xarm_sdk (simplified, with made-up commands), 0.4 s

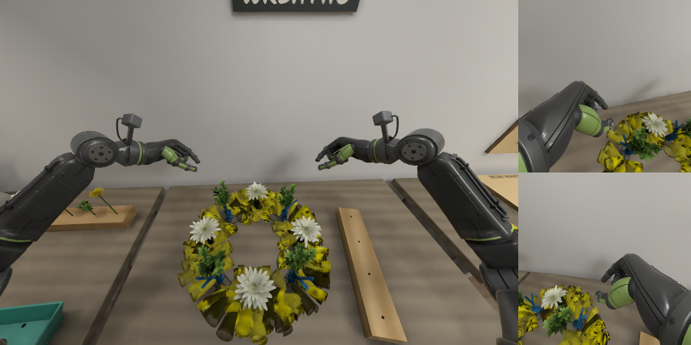R 523 -188 220, 3 71 -71, 100 -3 1, 10, tips 15 29 125, 15 65 125, 7 44 74, -10 40 66, -21 39 60. L 522 198 214, 2 -71 -71, -100 -4 0, 11, tips 15 -29 124, 15 -65 125, 7 -44 74, -10 -40 66, -22 -39 59. Base. Camera 108 0 543, 75 0 -66, 0 -100 0
right.set_servo_cartesian([523.3, -188.4, 220.3, 179.3, -44.9, 88.6])
right.set_gripper_position(92)
right.move_thumb(15.0, 28.7, 124.7)
right.move_index(15.3, 64.6, 125.4)
right.move_middle(6.6, 43.6, 73.9)
right.move_ring(-9.8, 39.9, 65.9)
right.move_little(-21.1, 39.1, 59.7)
left.set_servo_cartesian([522.0, 198.3, 213.8, 179.7, -45.0, -87.6])
left.set_gripper_position(93)
left.move_thumb(15.0, -29.0, 124.3)
left.move_index(15.5, -65.2, 125.3)
left.move_middle(6.5, -43.9, 73.9)
left.move_ring(-10.2, -40.1, 66.0)
left.move_little(-21.7, -39.5, 59.2)
base.move(0.0, 0.0, 0.0)

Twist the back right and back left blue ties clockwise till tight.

right.set_servo_cartesian([522.8, -184.8, 212.0, 173.0, -45.1, 98.5])
right.set_gripper_position(94)
right.move_thumb(15.0, 29.1, 124.7)
right.move_index(15.0, 64.8, 125.4)
right.move_ring(-9.9, 39.9, 65.6)
right.move_little(-20.8, 39.0, 59.7)
left.set_servo_cartesian([520.2, 194.9, 202.4, 172.1, -43.8, -78.8])
left.move_thumb(14.9, -29.1, 124.3)
left.move_index(15.4, -64.4, 125.5)
left.move_middle(6.5, -44.0, 74.1)
left.move_ring(-10.2, -40.1, 66.2)
left.move_little(-21.4, -39.5, 59.3)
base.move(-0.4, 0.0, 0.0)
